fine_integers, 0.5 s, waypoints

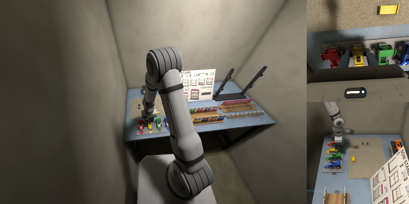R 455 154 839, -1 0 -100, 7 -100 0, 43. Base. Head -3 48. Camera 3 146 1563, 67 -3 -74, -5 -100 0
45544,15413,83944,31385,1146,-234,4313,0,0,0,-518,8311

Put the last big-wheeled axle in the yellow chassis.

45480,15424,83002,31378,1146,-109,3310,0,0,0,-516,8308
